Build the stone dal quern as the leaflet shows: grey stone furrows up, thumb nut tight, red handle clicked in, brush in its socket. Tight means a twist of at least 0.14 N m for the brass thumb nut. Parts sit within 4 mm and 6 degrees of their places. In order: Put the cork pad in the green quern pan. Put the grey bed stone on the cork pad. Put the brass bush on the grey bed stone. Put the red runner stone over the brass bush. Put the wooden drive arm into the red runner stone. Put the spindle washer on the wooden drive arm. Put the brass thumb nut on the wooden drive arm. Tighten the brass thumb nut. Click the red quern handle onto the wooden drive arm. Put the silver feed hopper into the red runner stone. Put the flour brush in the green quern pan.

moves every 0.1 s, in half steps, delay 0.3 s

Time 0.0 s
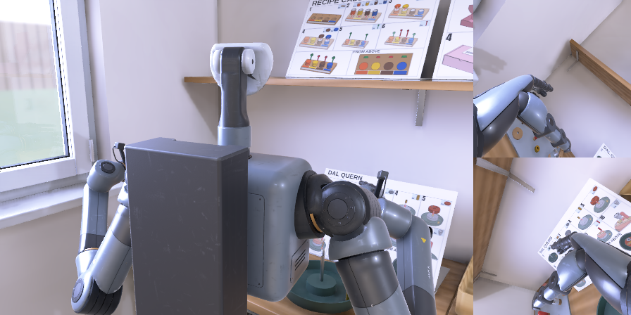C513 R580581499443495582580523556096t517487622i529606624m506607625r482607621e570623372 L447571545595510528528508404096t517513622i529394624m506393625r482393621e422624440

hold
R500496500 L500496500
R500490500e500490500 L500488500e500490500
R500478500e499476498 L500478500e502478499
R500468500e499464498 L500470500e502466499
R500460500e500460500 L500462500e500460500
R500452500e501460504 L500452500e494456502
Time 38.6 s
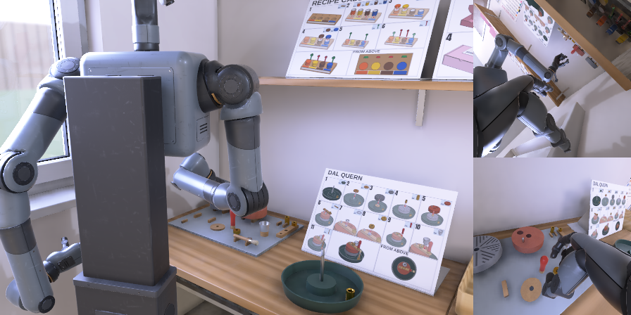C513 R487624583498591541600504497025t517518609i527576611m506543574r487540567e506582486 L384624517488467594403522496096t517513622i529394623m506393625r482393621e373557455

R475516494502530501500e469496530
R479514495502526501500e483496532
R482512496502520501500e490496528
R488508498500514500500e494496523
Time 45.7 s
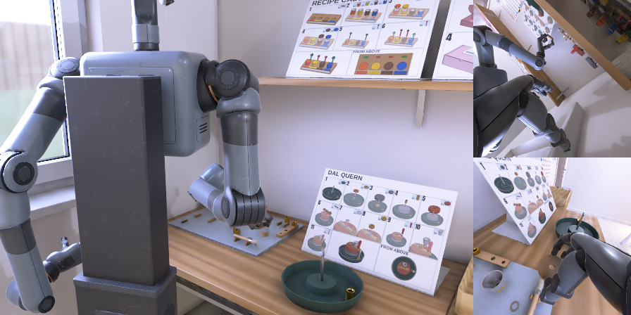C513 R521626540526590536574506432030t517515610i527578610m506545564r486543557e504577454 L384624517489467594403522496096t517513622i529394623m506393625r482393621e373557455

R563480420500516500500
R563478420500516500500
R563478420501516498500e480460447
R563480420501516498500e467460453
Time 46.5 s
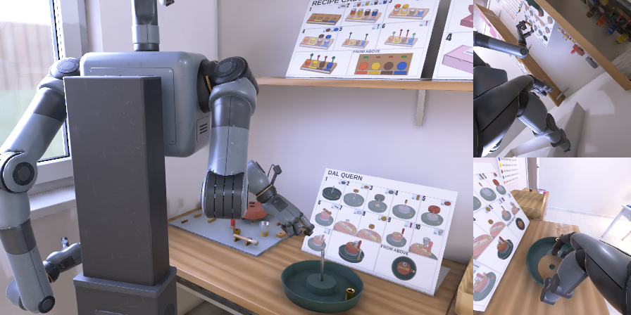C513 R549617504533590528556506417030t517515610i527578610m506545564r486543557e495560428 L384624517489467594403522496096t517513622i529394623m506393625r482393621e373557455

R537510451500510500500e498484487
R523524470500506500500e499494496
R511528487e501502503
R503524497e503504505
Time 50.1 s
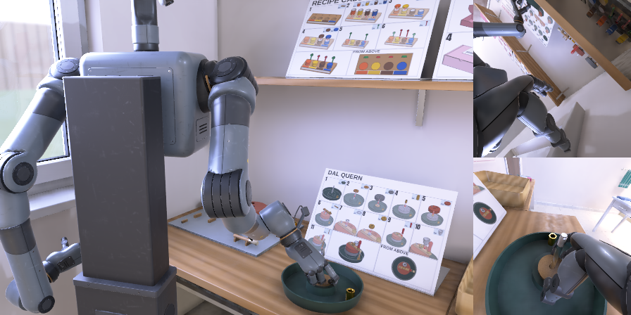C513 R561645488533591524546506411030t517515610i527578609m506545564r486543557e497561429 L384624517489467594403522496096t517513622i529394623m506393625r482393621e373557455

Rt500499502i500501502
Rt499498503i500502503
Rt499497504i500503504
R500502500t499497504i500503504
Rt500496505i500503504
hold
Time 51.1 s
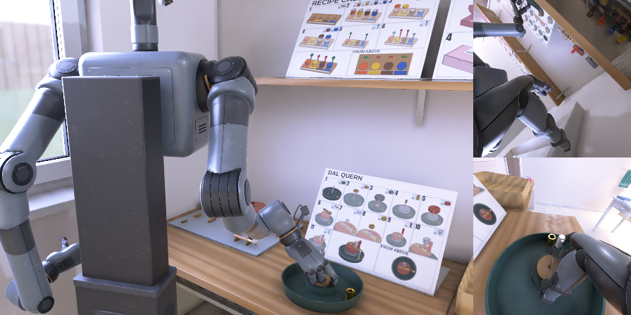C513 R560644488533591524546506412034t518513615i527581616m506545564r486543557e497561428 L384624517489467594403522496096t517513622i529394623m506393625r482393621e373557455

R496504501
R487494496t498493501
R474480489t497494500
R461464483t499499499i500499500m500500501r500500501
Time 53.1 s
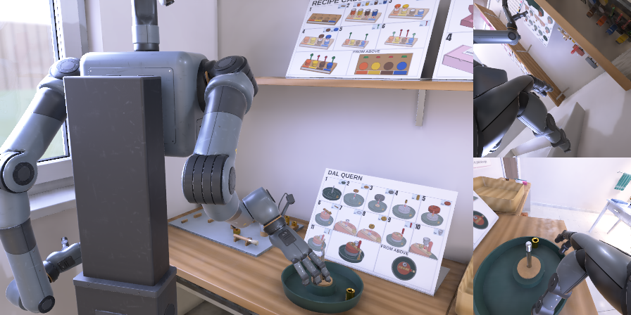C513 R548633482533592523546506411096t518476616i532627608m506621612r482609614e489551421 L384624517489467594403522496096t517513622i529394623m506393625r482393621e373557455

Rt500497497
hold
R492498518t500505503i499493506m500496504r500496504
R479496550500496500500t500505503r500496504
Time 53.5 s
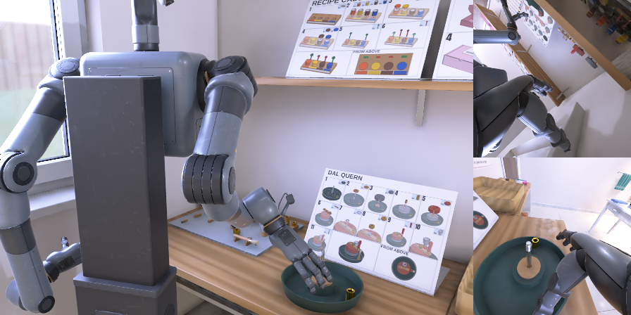C513 R548633482533592523546506411096t517464607i532630607m506630608r480629605e489551421 L384624517489467594403522496096t517513622i529394623m506393625r482393621e373557455

R471492581498494499500t500505503m500496504r500495504e523544533
R466490596499494497500t500501501i500497502m500499500r500497503e538552543
R464490600499494497500t500504503i500496502m500499501r500498502e526556555
R462492599498494499500t500500501i500499500e509558566
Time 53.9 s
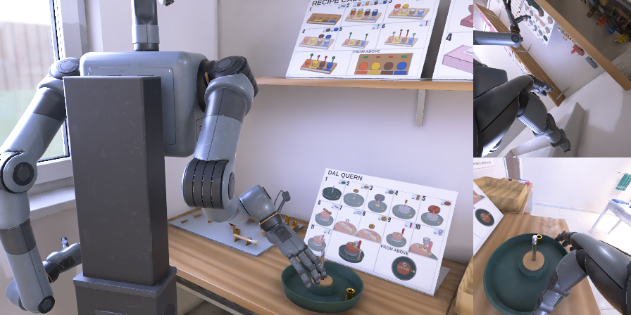C513 R544632492532592524548506412096t517468610i531624612m506627611r480626608e490557425 L384624517489467594403522496096t517513622i529394623m506393625r482393621e373557455

R462492601498492499500t500503502i500498501m500498501
R462490601498492499500t500499501i500502499m500498502
R460490600500494500500m500499501
R462490601500492500500e499538584
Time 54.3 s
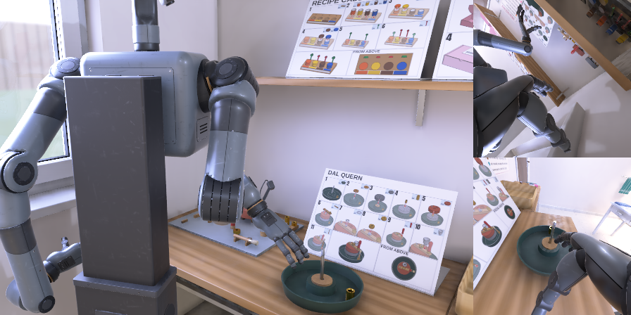C513 R536630514533591524553504415096t517470611i531621613m506625612r480624610e494569439 L384624517489467594403522496096t517513622i529394623m506393625r482393621e373557455

R462490601498492499500e502532587
R462490601498492499500e497528590
R462490601501492498500e498522592
R462490601501494498500e515516594
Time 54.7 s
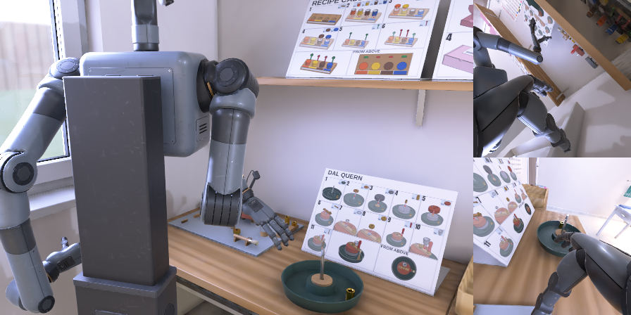C513 R528628536532591525557502418096t517469612i531623613m506624613r480624610e493578458 L384624517489467594403522496096t517513622i529394623m506393625r482393621e373557455

R466492588500486500500e522510577
R478494566500474500500e522504541
R483494551500466500500e521502518
R485494545500464500500e523502512
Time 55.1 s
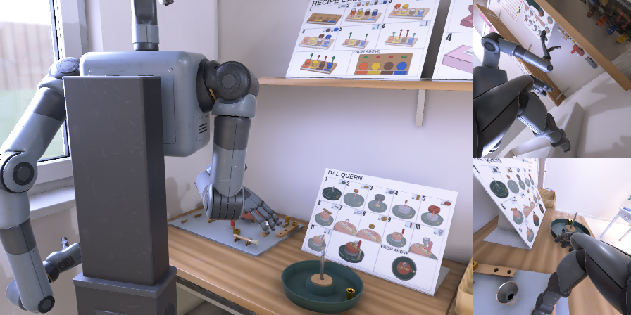C513 R520626558532591526563500422096t517469612i531623613m506624613r480624610e495582478 L384624517488467594403522496096t517513622i529394623m506393625r482393621e373557455

R483494545500464500500e524502510
R481494549500462500500
R483496549500462500500
R483496549500464500500
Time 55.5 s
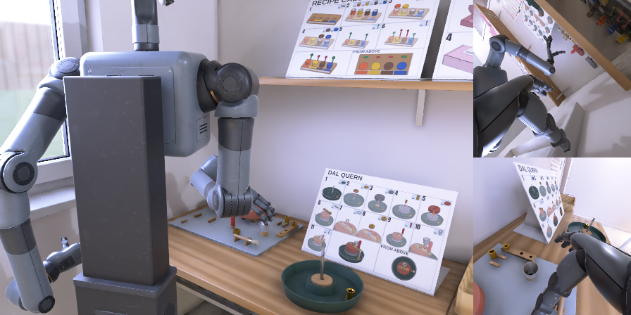C513 R516625569525591533581500441096t517469612i531623613m506624613r480624610e500582482 L384624517489467594403522496096t517513622i529394623m506393625r482393621e373557455

R484496547500464500500
R484494547500464500500
R483494549500464500500
R483494549500464500500e537494523
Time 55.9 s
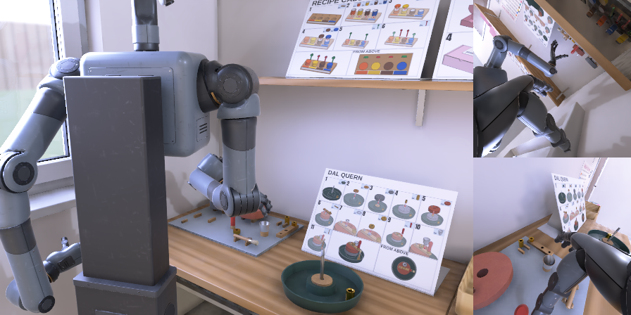C513 R512624580515591538594499466096t517469612i531623613m506624613r480624610e505582485 L384624517489467594403522496096t517513622i529394623m506393625r482393621e373557455

R483494549500462500500e545492524
R485494550500462500500e537492523
R486494548500464500500e526494522
R483494549500464500500e524492523
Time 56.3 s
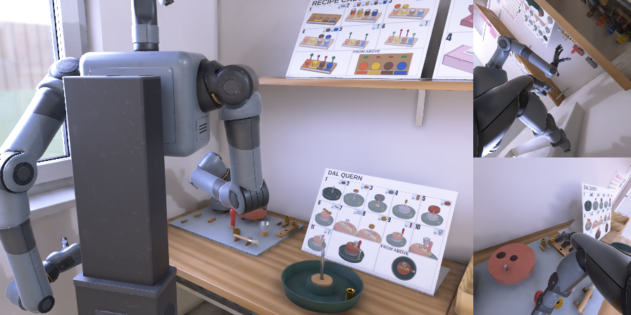C513 R507623591504592540600498493096t517469612i531623613m506624613r480624610e512581490 L384624517489467594403522496096t517513622i529394623m506393625r482393621e373557455

R481494549500464500500e523492525
R483494549500464500500
R483492551500464500500
R485492550500464500500
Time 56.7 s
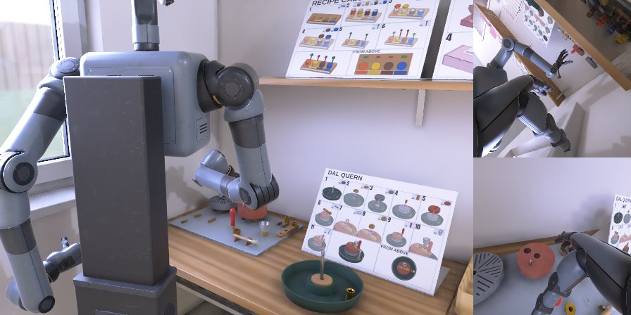C513 R503622602494592539598498521096t517469612i531623613m506624613r480624610e518579495 L384624517489467594403522496096t517513622i529394623m506393625r482393621e373557455

R485494550500464500500
R483494549500464500500
R483494551500464500500
R483494551500464500500e523478539
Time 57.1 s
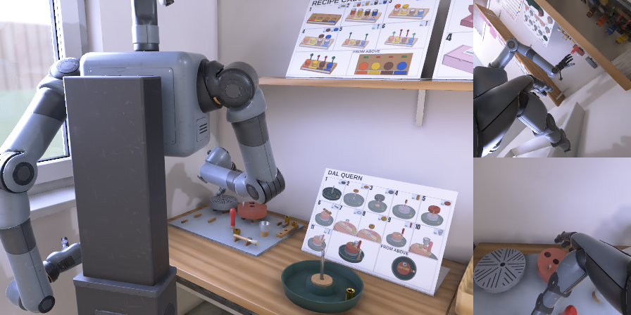C513 R499621613484592535588497547096t517469612i531623613m506624613r480624610e522577501 L384624517489467594403522496096t517513622i529394623m506393625r482393621e373557455

R483494549500464500500
R486494548500464500500
R485494544500468500500
R487494538500474500500
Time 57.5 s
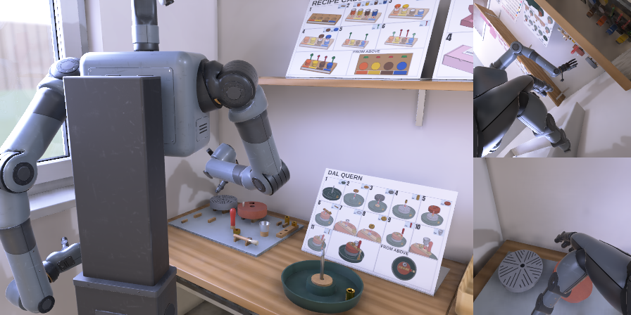C513 R495620623475592529572497569096t517469612i531623613m506624613r480624610e526572510 L384624517489467594403522496096t517513622i529394623m506393625r482393621e373557455

R490496530500480500500
R493496521500486500500
R498498512500492500500
hold
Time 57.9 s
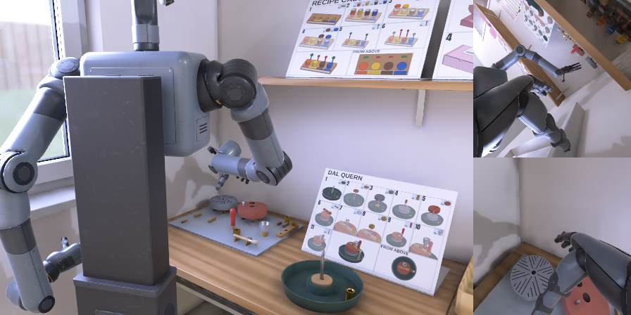C513 R492619632470593523556497583096t517469612i531623613m506624613r480624610e528568517 L384624517489467594403522496096t517513622i529394623m506393625r482393621e373557455

R500500500
R500500500500500500500
hold
hold
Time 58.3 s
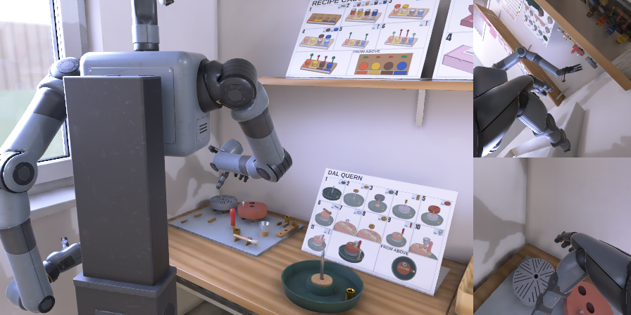C513 R492618633469593522553497585096t517469612i531623613m506624613r480624610e528567518 L384624517489467594403522496096t517513622i529394623m506393625r482393621e373557455

R499502497
hold
hold
R498500499
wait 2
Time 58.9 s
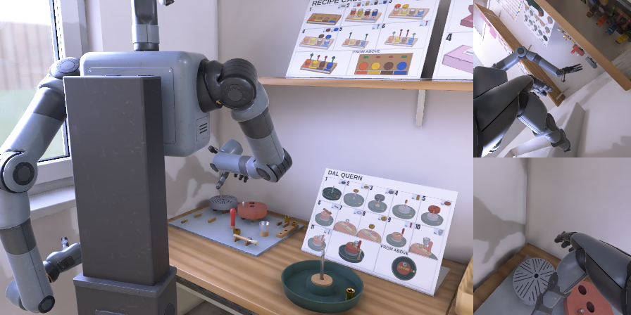C513 R491619633469593522553497585096t517469612i531623613m506624613r480624610e528568518 L384624517489467594403522496096t517513622i529394623m506393625r482393621e373557455

R495516503498498499500
R489532507
R484544509499500502500
R482550511
R481552513
R481552513
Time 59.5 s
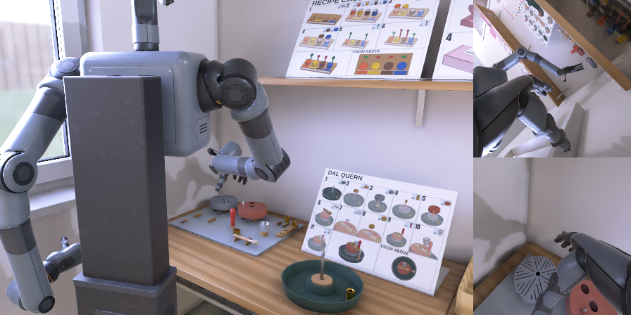C513 R490623634469593521552498585096t517469612i531623613m506624613r480624610e525568520 L384624517489467594403522496096t517513622i529394623m506393625r482393621e373557455

R484546509
R487536506
R492524506e485494514
R495516503
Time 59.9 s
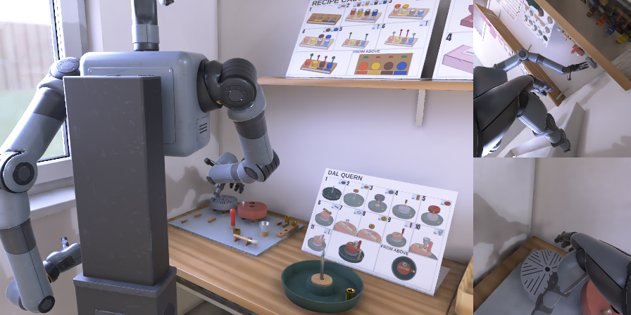C513 R486635636469593521552499585096t517469612i531623613m506624613r480624610e516568524 L384624517488467594403522496096t517513622i529394623m506393625r482393621e373557455

R499508502
hold
hold
hold
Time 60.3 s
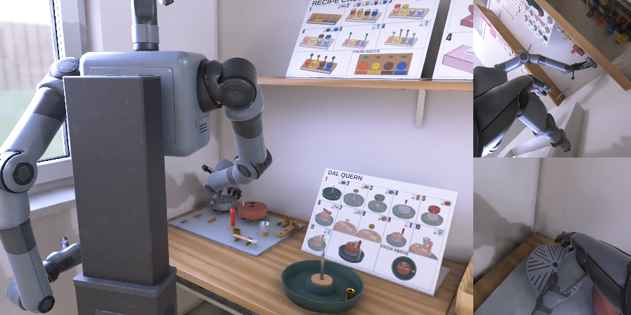C513 R484640637469593521552498585096t517469612i531623613m506624613r480624610e514567526 L384624517489467594403522496096t517513622i529394623m506393625r482393621e373557455

Rt501504503i499495504m500494505r501495505
Rt500515508m500491505r501488506
Rt499518509i499494504m500491505r501486506
Rt497518507i499492504m500495505r501486505
Rt496526506i499492504m500494505r501489504
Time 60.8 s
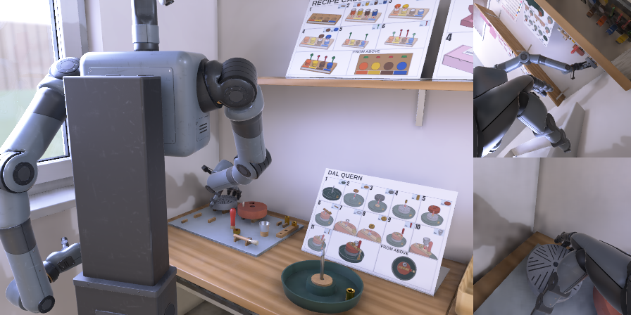C513 R484640638469593521552498585096t517474616i531619616m506620617r481619614e514567526 L384624517489467594403522496096t517513622i529394623m506393625r482393621e373557455

Rt493532505i499493504m500488504r501488504
Rt492536504m500485504r501487504
Rt491538503i499493504m500485503
Ri499490504
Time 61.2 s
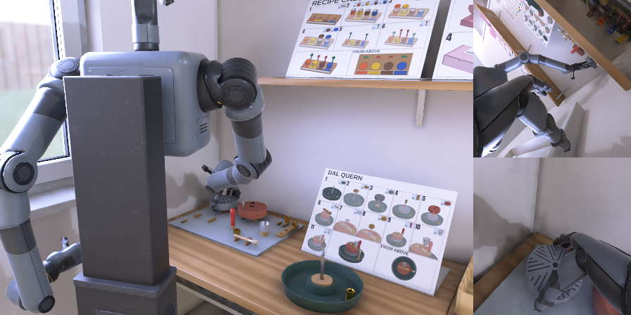C513 R484640638469593521552498585096t514488621i530616618m506619620r482611617e514567526 L384624517489467594403522496096t517513622i529394623m506393625r482393621e373557455

Rt498535504
Rt503535505i499491504r501484504
Rt507534505r501484504
R503500499
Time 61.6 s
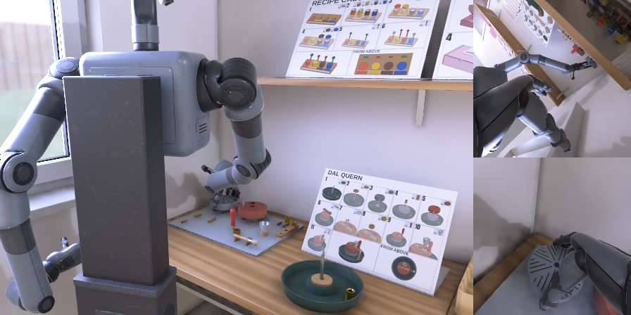C513 R484639638469593521552498585096t507489621i530615619m506619620r481613617e514567526 L384624517488467594403522496096t517513622i529394623m506393625r482393621e373557455

R500488500
R500472500
R503450497
R507436485
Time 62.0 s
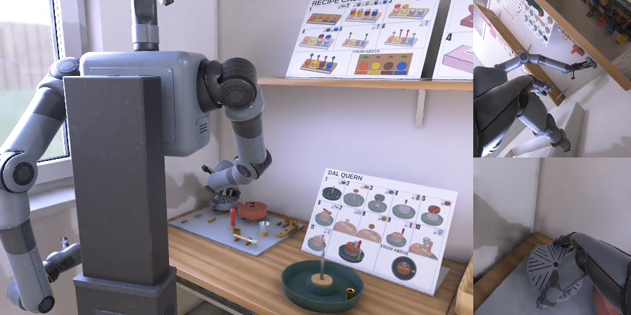C513 R484639637469593521552498585096t513490621i530616619m506619620r481612617e514568525 L384624517489467594403522496096t517513622i529394623m506393625r482393621e373557455

R520440460500508500500
R535454440501518498500
R546466425501524498500e541522429
R550472415500524500500e539520422
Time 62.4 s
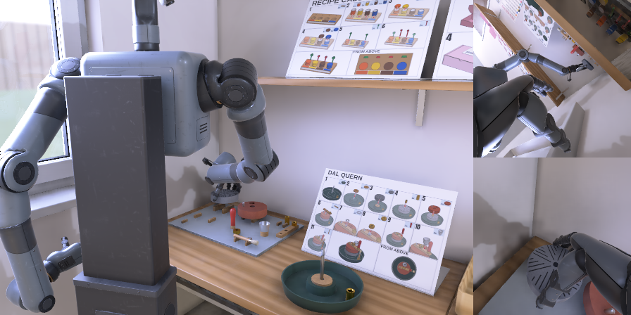C513 R486629634469593522555499584096t514490621i530616619m506619620r482612617e521569520 L384624517489467594403522496096t517513622i529394623m506393625r482393621e373557455

R551474412500524500500e532516418
R551474412500524500500e527512419
R550474414501524498500e523508419
R551476412501524498500e521504420
